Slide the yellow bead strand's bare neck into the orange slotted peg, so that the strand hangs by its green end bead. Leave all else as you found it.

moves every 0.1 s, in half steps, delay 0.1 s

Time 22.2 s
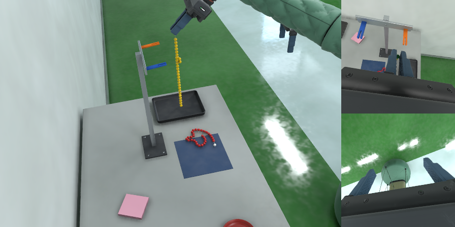C539 R599670547500600500500500600110e650632660 L491616485429570492490500599008e620606404

hold
hold
hold
hold
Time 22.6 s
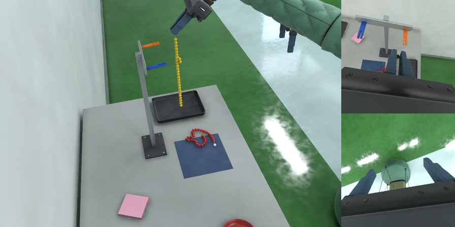C539 R599670547500600500500500600110e650632660 L491616485429570492490500599008e620606404

hold
hold
hold
hold
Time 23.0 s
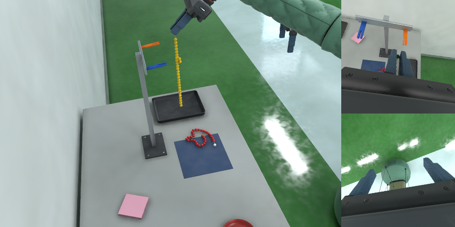C539 R599670547500600500500500600110e650632660 L491616485429570492490500599008e620606404

hold
hold
hold
hold
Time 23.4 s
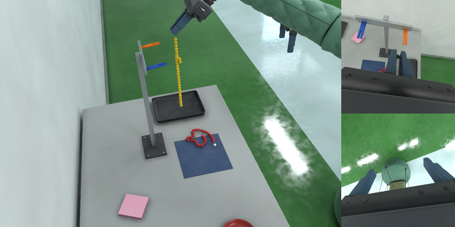C539 R599670547500600500500500600110e650632660 L491616485429570492490500599008e620606404

hold
hold
hold
hold
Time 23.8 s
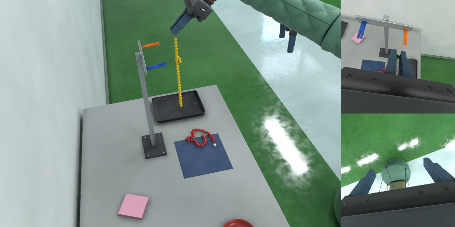C539 R599670547500600500500500600110e650632660 L491616485429570492490500599008e620606404

hold
hold
hold
hold
